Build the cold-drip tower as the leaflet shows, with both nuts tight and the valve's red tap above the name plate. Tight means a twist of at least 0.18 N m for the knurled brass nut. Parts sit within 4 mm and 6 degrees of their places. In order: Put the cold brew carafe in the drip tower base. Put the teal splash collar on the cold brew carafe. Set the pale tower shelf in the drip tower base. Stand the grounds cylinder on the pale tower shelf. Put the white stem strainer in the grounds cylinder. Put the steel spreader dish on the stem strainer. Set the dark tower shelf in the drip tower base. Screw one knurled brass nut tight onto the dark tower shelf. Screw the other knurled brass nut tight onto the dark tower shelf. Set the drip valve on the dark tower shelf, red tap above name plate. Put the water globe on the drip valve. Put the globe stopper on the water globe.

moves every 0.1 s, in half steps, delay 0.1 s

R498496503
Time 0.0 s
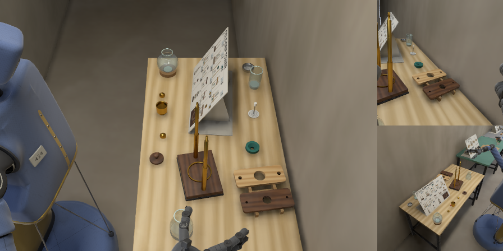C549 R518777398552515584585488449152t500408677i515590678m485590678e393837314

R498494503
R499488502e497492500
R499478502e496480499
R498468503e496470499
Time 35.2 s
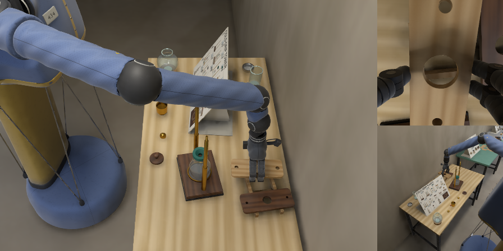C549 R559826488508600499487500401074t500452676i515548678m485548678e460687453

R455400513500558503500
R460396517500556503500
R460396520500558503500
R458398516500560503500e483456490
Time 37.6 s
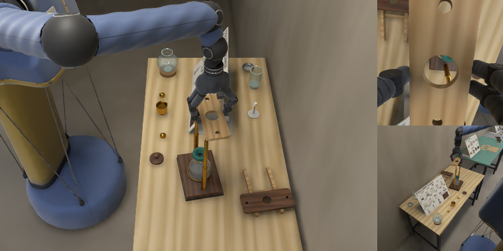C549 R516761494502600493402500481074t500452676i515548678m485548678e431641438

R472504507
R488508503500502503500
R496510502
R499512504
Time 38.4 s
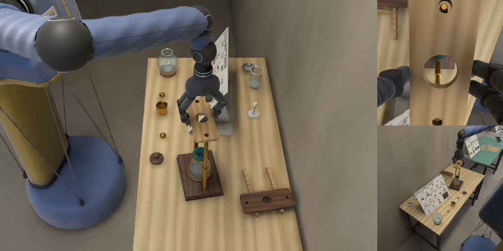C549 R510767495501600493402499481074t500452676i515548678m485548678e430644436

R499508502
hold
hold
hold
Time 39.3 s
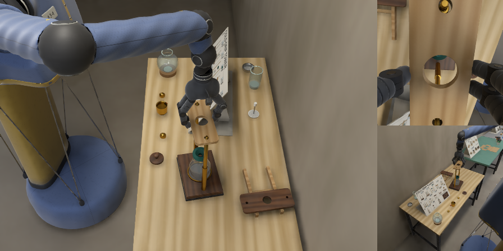C549 R510770495501600493402499481074t500452676i515548678m485548678e431645435

R498504503
R498502503
hold
hold
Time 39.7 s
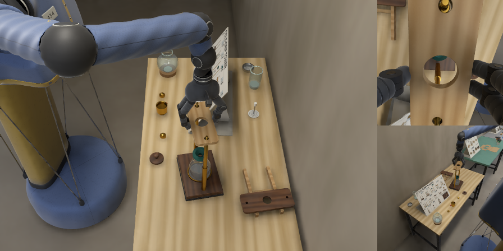C549 R510771495501600493402499481074t500452676i515548678m485548678e431646435

hold
R499520502
R499546502e512528497
R499562502e517534498
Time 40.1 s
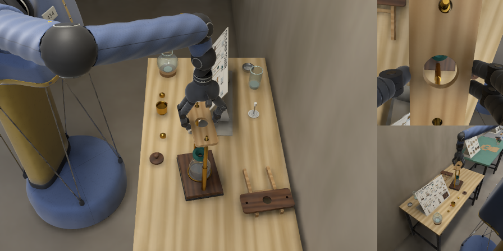C549 R510773495501600493402499481074t500452676i515548678m485548678e432647435

R499568502e520540497
R498570503501500498500
R496570502
R496570502
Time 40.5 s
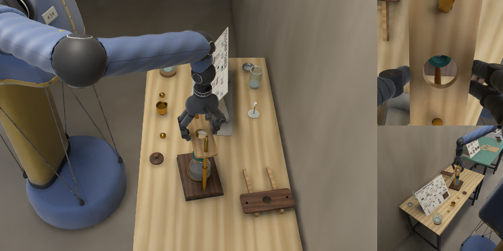C549 R510791495500600493402499481074t500452676i515548678m485548678e437658435

R498566503
R499548502e516532505
R499532502e510522503
R498520503e507528498
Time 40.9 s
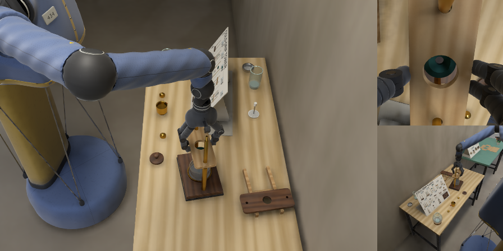C549 R510804495500600493402499481074t500452676i515548678m485548678e440664435

R498516503e503532492
R499508502e500524493
hold
hold
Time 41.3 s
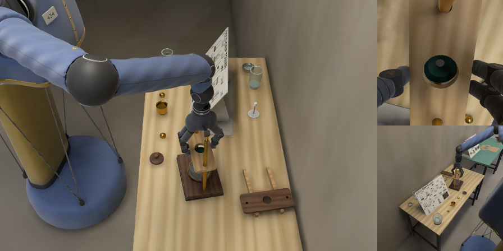C549 R510808495501600493402500481074t500452676i515548678m485548678e441668434

Rt500520497i500484498m500484497
Rt500507500i500495500m500494500
Rt500499500i500501500m500501500
Rt500498500i500502500m500502500
Rt500497500i500503500m500503500
Rt500496500i500504500m500504500
Rt500494500i500506500m500506500
Ri500504500m500504500
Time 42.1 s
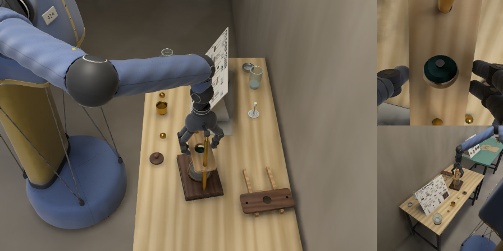C549 R510808495501600493402500481083t500447677i515552678m485552678e440668434

Rt500497500
hold
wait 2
R503478502500502500500
R510458503501504498500
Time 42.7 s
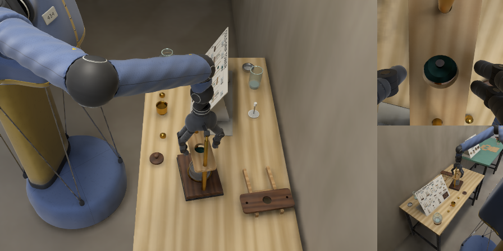C549 R510808495501600493402500481089t500443677i515555678m485555678e440668434

R526448502501508496500
R544444501500514493500
R566442505501522488500
R580444510502524484500e511486516
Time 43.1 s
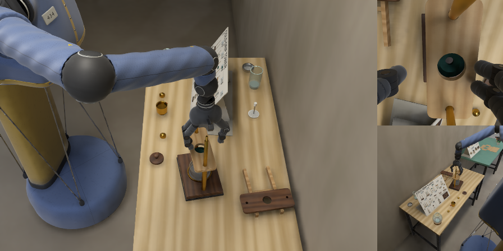C549 R516798494504600494401503488089t500443677i515555678m485555678e439664435

R583442523502522477500e509484514
R575438537503520472500
R564438551503518472500
R556436562502518477500
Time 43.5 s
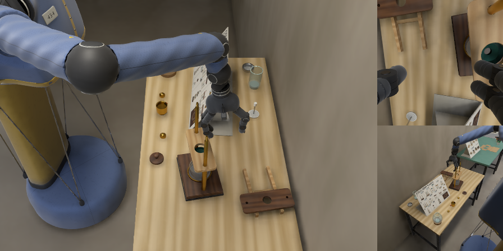C549 R534786499518598495402518505089t500443677i515555678m485555678e441660438

R541440576504522488500
R525442586506524499500e541476561
R512446594506524509500
R503448595508526516500
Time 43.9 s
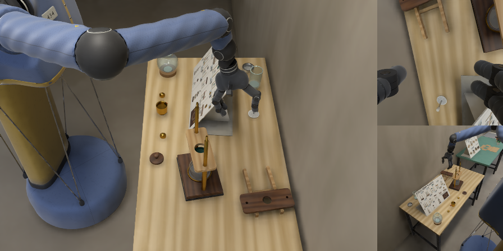C549 R544771517525597494406526524089t500443677i515555678m485555678e450654452

R501448596510526520500e545482579
R501452588509522524500e542460594
R505460569504514525500e540460600
R508468549501506526500e535472594
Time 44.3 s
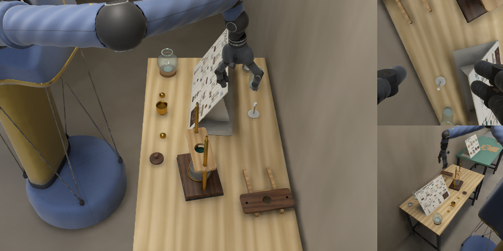C549 R544762535511599497409511541089t500443677i515555678m485555678e457648465

R505482526e523488560
R501492508499500504500
hold
hold
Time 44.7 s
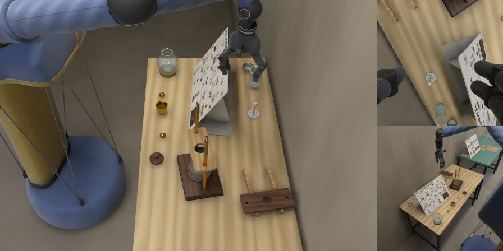C549 R545758541499600497410500543089t500443677i515555678m485555678e461644478

B500501500
B500508500
B499520500
B498533500
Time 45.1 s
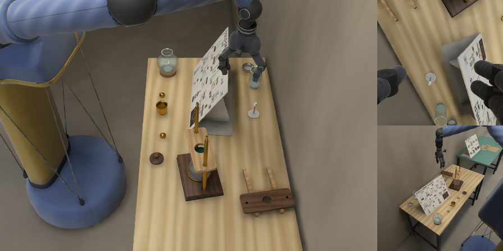C549 R546758542499600498410500543089t500443677i515555678m485555678e462644480

B497544500
B496553500
B496558500
B497559500
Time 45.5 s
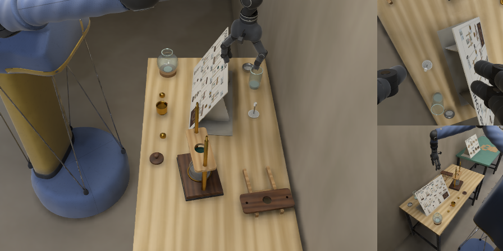C549 R549758561499600497410500543089t500443677i515555678m485555678e465643499

B497556500
B497550500
B497540500
B498528500
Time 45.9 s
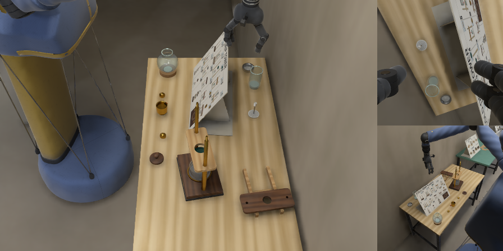C549 R553758587499600497410500543089t500443677i515555678m485555678e469644525

B499514501
hold
hold
hold
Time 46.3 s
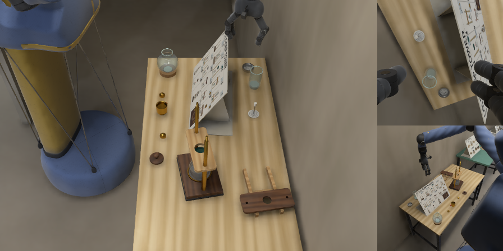C549 R554758593499600497410500543089t500443677i515555678m485555678e469644529

hold
hold
R517514510500510493500
R535532514504520485500t500504500i500496500m500496500
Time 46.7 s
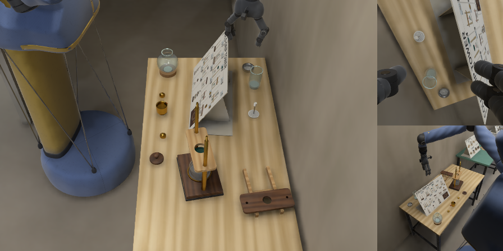C549 R554758592499600497410500543089t500443677i515555678m485555678e470644530

R547546528505526484500t500505500i500495500
R552550544505528486500t500505500i500495500m500495500
R553552555504528495500t500505500i500495500m500495500
R550554553502528501500i500497500m500497500
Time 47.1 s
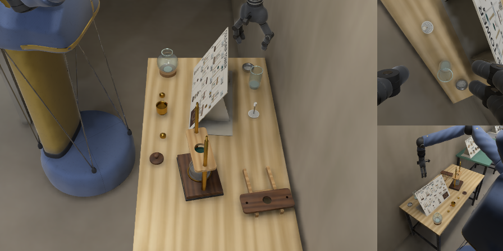C549 R565769599508600500421507561081t500448677i515551678m485551678e477656535

R540566550501524506500t500511499i500491499m500492499
R528578546501516506500t500504500i500497500m500497500e539566567
R519584544500510503500t500499500i500501500m500499500e533562562
R513584542500508503500i500503500m500502500e527568553
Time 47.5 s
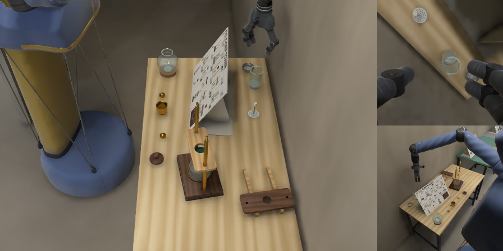C549 R574785610503600500431502573067t500455676i515545678m485545678e485669549

R509586542i500502500m500502500
R509588542499504502500t500499500
R508586539499504502500
R506580535
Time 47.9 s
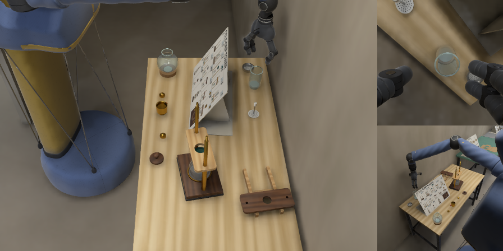C549 R576805618500600500435500576074t500451676i515547678m485547678e490684561

R503562522500502500500
R500542513
R500520507
hold
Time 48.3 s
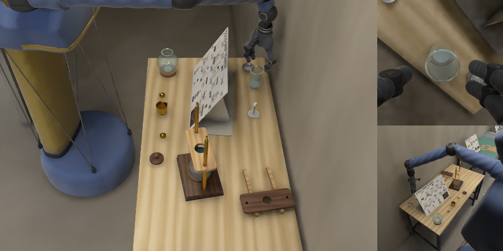C549 R577817622499600500436500577074t500451676i515547678m485547678e492691565

hold
R496516502
R495536504
R496542502
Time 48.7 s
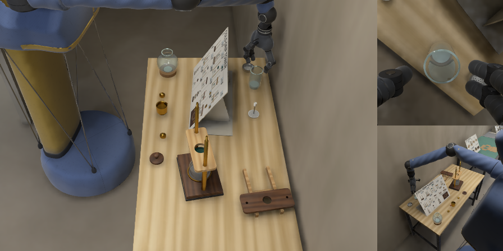C549 R577819623500600500435500576074t500451676i515547678m485547678e492693565

R499538502t500504500i500496500m500496500e502528517
R497536500t500505500i500495500m500495500
R499528502t500505500m500495500
R499514502t500505500i500495500m500495500
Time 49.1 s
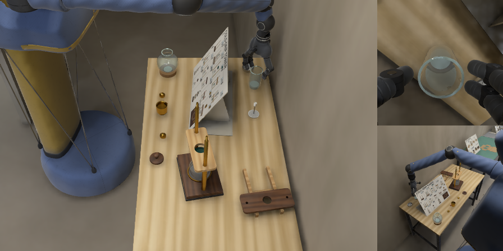C549 R577829623500600500435500576067t500455676i515544678m485544678e492699567

Rt500505500i500495500m500495500
R496498502t500505500i500495500m500495500
Rt500505500i500495500m500495500
R499498502t500505500i500495500m500495500
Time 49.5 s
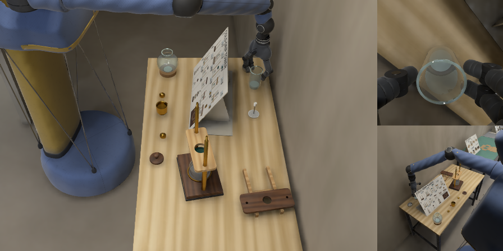C549 R577831623500600500435500576058t500459677i515539678m485539678e492700567

R499498502t500505500i500495500m500495500
Rt500501500i500499500m500499500
Rt500509498i500493499m500493499
Rt500519495i500486497m500486497
Rt500526492i500481495m500481495
Rt500524492m500481495
Rt500525492i500480494m500479494
R497494500i500480495
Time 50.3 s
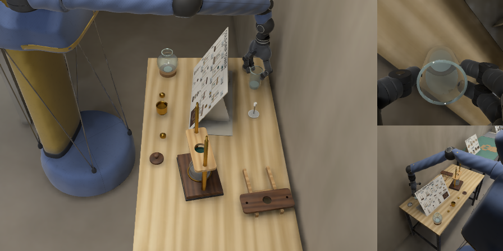C549 R577831623500600500435500576049t500464676i515536678m485536678e492700567

R496474489
R493452472
R489442444
R486444422
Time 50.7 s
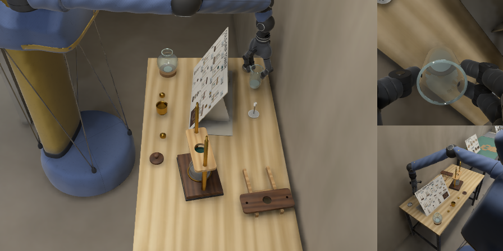C549 R576825618500600500435501576049t500464676i515536678m485535678e491696563

R486448409500498500500
R484450408499496502500e481460433
R487446410500490503500e479456439
R491438416500484503500e478456446
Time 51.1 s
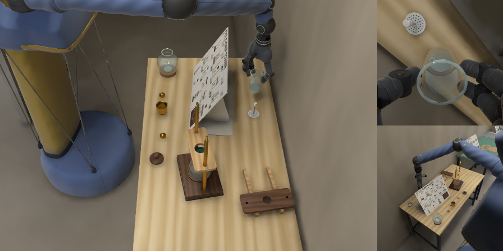C549 R573814598501600499433501575049t500464676i515536678m485535678e487686545

R493430420499480502500e476452452
R495426424499476502500e478450463
R495422426499472502500e477448468
R494422425500470500500e475448466
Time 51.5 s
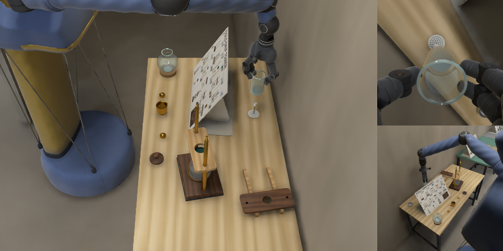C549 R572799580500600500422500562049t500464676i515536678m485535678e481674533

R486432422500468500500e472450464
R478442416500466503500
R472452411500466503500
R469460409500466500500e463488437
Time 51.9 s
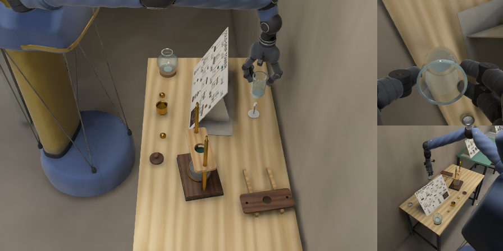C549 R569785561500600500409500541049t500464676i515536678m485535678e473661522

R463468407500466500500e461496433
R458476406499468502500
R457480408499468502500
R453484409499468502500e457506438
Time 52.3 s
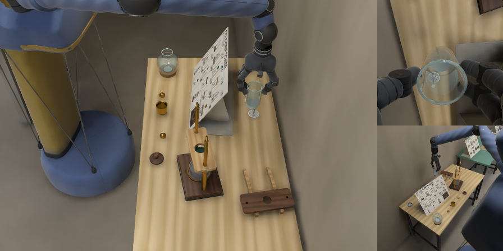C549 R561779540500600500401500516049t500464676i515536678m485535678e463656507

R449488409499466502500e452510434
R445490411499466502500e451498443
R440488417500466500500e447488447
R432490424500466500500e442500441
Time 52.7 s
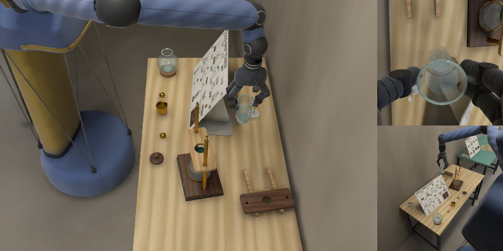C549 R549778519499600499401499490049t500464676i515536678m485535678e450655492

R425490431499464502500e437514435
R417494440499464502500
R410496457499466502500
R401498468499466502500
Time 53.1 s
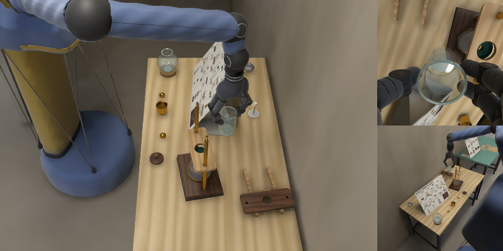C549 R532777504500600499407499463049t500464676i515536678m485535678e434655478

R397502477500466503500
R403506482500468503500e430502457
R426512489499476502500e447506467
R452514494499486502500e468524473
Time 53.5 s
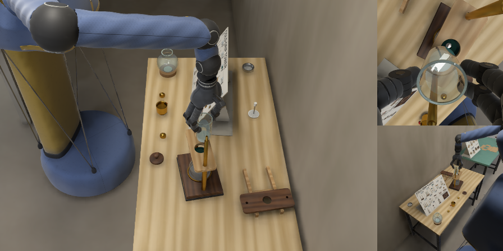C549 R509779498500600498420499440049t500464676i515536678m485535678e413654465

R478508499500494503500
hold
R499494504
R498494503500500500500
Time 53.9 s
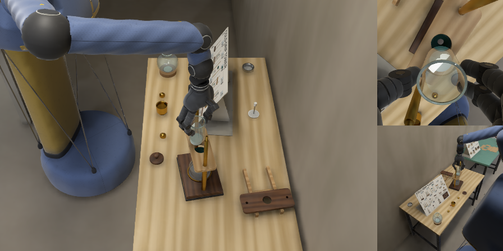C549 R507780498499600498422498438049t500464676i515536678m485535678e412656463

R500496500
R511502486
R520508473501500498500
R517510478
